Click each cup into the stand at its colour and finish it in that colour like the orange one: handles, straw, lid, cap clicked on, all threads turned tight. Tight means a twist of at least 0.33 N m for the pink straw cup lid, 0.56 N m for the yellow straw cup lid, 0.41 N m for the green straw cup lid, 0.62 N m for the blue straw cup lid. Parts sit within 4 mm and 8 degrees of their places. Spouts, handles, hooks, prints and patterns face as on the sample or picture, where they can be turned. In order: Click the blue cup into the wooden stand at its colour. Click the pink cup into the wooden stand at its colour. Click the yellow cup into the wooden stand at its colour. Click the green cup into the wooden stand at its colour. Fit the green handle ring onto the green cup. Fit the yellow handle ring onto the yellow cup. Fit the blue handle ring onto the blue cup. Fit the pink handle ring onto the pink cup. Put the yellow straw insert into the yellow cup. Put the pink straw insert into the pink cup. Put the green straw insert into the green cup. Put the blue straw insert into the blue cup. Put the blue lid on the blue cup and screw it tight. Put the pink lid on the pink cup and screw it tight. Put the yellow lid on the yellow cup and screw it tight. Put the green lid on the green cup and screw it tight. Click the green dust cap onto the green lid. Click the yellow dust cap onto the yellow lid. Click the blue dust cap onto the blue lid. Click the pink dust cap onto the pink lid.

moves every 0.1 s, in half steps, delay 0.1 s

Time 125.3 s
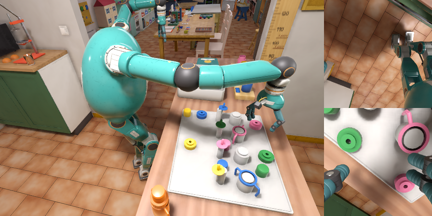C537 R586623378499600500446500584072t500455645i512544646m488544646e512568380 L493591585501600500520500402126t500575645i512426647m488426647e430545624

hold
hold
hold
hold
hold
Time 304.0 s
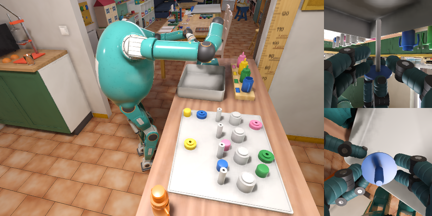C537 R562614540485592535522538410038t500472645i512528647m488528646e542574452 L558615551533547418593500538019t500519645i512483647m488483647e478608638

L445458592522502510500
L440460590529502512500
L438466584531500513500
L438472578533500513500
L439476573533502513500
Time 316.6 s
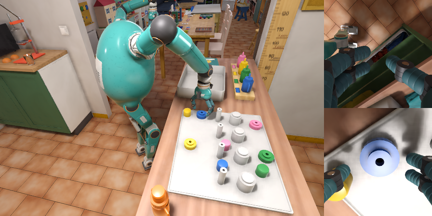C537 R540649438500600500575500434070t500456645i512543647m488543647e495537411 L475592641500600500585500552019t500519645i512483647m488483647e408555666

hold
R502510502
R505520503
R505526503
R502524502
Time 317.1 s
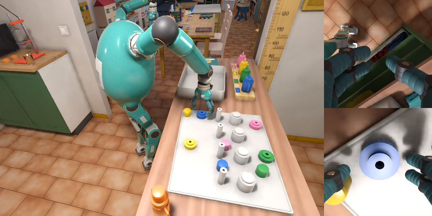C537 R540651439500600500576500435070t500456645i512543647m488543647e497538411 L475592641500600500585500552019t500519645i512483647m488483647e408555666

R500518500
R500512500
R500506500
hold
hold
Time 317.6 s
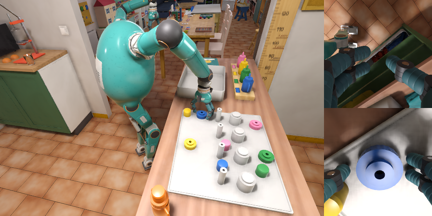C537 R541655439500600500576500435070t500456645i512543647m488543647e500540411 L475592641500600500585500552019t500519645i512483647m488483647e408555666

R500502500t500509500i500492500m500492500
R500504500t500512500i500488500m500488500
Rt500512500i500488500m500488500
Ri500493500m500493500
Rt500510498i500493499m500492499
Rt500525492i500482495m500481495
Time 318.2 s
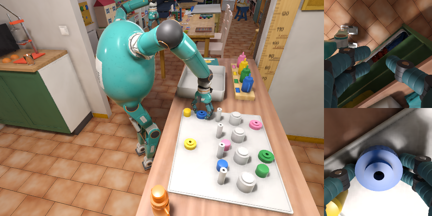C537 R541656439500600500576500435051t500466646i512533647m488534647e501541411 L475592641500600500585500552019t500519645i512483647m488483647e408555666

R498498500t500538483i500471490m500470490
R498482500t500538484i500470490m500470490
R500460500t500539483i500469489m500468489
R502430502498496498500
R507406505498490500500e445468497
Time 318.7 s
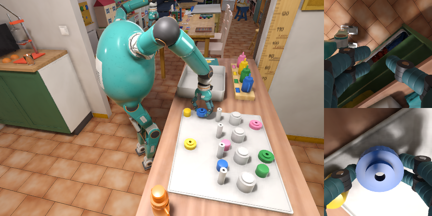C537 R541650439500600500576500435047t500469645i512532646m488533646e498538411 L475592641500600500585500552019t500519645i512483647m488483647e409555666

R531402520500484500500
R558414536502478500500
R581436549500474502500
R597456559500470502500
R604466564500468500500
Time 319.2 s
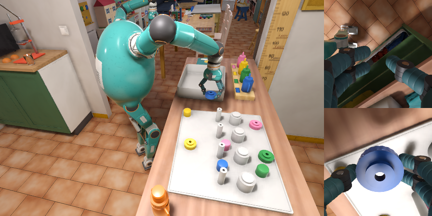C537 R555628448500600500587500451047t500469645i512532646m488533646e495537411 L475592641500600500585500552019t500519645i512483647m488483647e409555666

R604470566500468498500
R602472565500468498500
R604474564500466498500
R604474564500466500500e593548562
R604474564498468500500
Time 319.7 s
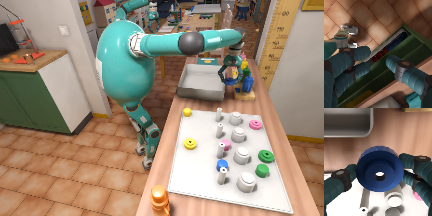C537 R586619467500600500599500484047t500469645i512532646m488533646e526555423 L475592641500600500585500552019t500519645i512483647m488483647e409555666

R606474564498470498500
R604480564500470498500
R599488559500474498500
R588500553500480498500
R566518539500484498500
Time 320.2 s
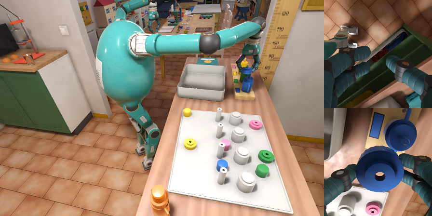C537 R613614484499600500599501510047t500469645i512532646m488533646e547563451 L475592641500600500585500552019t500519645i512483647m488483647e409555666

R546532526500488498500
R526534511
R508526503499498496500
R502516498
hold
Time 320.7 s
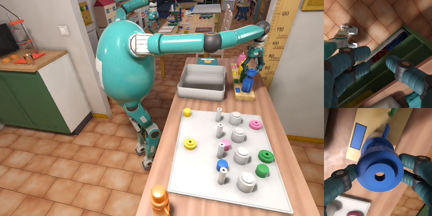C537 R619621488501600500599499516047t500469645i512532646m488533646e550566460 L475592641500600500585500552019t500519645i512483647m488483647e409555666

hold
hold
R498502500
R496506501
R496508499498500498500
R498510498
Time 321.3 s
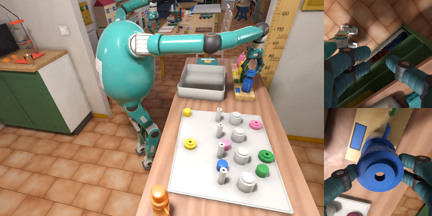C537 R619622488501600500599499516047t500469645i512532646m488533646e550567459 L475592641500600500585500552019t500519645i512483647m488483647e408555666

R500510500500500500500
R500512502
R500512502
R500510500
R500510500
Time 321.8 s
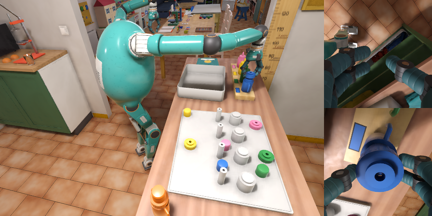C537 R619625488501600499599499516047t500469645i512532646m488533646e550568458 L475592641500600500585500552019t500519645i512483647m488483647e408555666

R500510500
R500512500
R500512500
R500510500
R500510500
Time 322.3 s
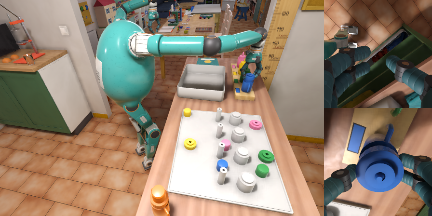C537 R619628488501600499599499516047t500469645i512532646m488533646e550569458 L475592641500600500585500552019t500519645i512483647m488483647e408555666

R500510500
R500512500
R500508500
hold
R500500500t500537484m500467489
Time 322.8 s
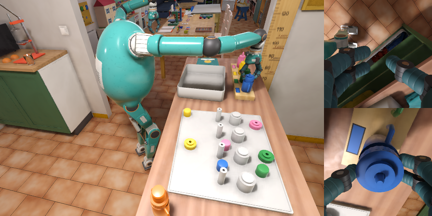C537 R619630488502600500599498516047t500469645i512532646m488533646e549570458 L475592641500600500585500552019t500519645i512483647m488483647e408555666

hold
hold
hold
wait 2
R500502500500520500500
R500504500502556500500
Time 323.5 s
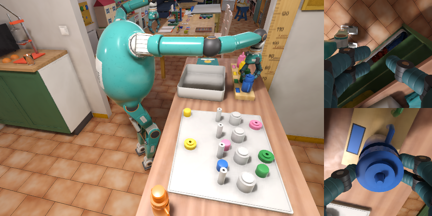C537 R619630488501600499599499516047t500469645i512532646m488533646e550570458 L475592641500600500585500552019t500519645i512483647m488483647e409555666

R500504500502582500500
R500504500502588500500
R500506500502590500500
R500506500502590500500
R500506500502592500500
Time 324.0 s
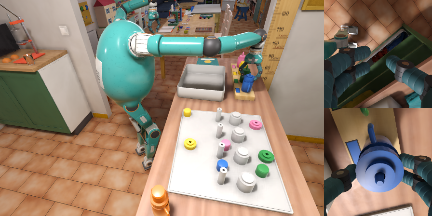C537 R619630488502600500586498449047t500469644i512532646m488533646e550570458 L475592641500600500585500552019t500519645i512483647m488483647e409555666

R500506500502592502500
R500506498502590502500
R498506500502590500500
R498506500502590500500
R498504498502590502500
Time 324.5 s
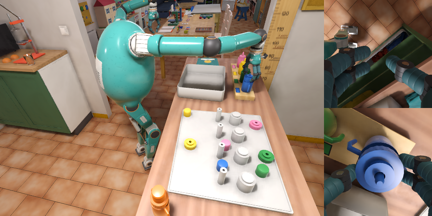C537 R619630488502600499519499402047t500469645i512532646m488533646e550571459 L475592641500600500585500552019t500519645i512483647m488483647e409555666

R498506500502590502500
R498506500502590500500
R498504500504592499500
R498504500504590499500
R498504500504590499500
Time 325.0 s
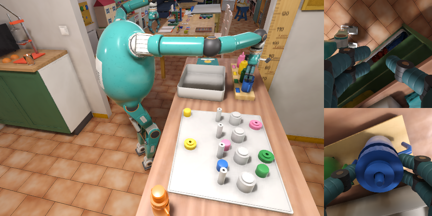C537 R620630488502600499439500421047t500468645i512531646m488532646e550571459 L475592641500600500585500552019t500519645i512483647m488483647e409555666

R498506500504590499500
R498506500504590499500
R498506500502590500500
R498506502502590500500
R498504502502590498500
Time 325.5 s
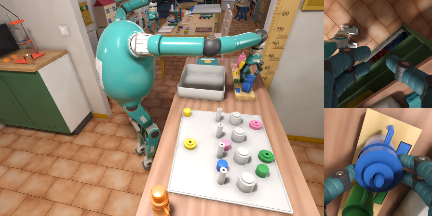C537 R620630488501600499400501501047t500468645i512531646m488532646e550571460 L475592641500600500585500552019t500519645i512483647m488483647e408555666

R498504500502592498500
R498506500502592498500
R498506502502590498500
R498506502502590500500
R500504500502590500500
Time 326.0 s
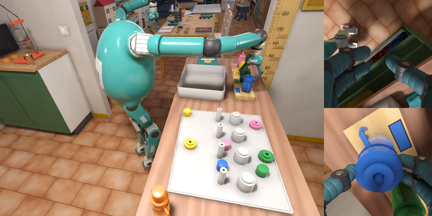C537 R619631488501600500435501576047t500468645i512531646m488532646e550571459 L475592641500600500585500552019t500519645i512483647m488483647e408555666

R500504502500590500500
R498504502500590498500
R498506500502590498500
R500504500502590500500
R500504500502590502500
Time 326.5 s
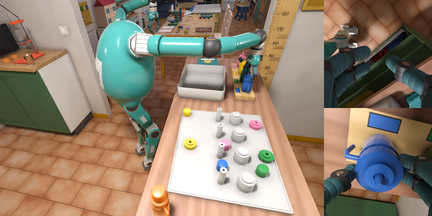C537 R619631488502600500513500599047t500468645i512531646m488532646e549571458 L475592641500600500585500552019t500519645i512483647m488483647e408555666

R500506500502592500500
R500506500502588500500
R500504500500556500500
R500504500500522500500
hold
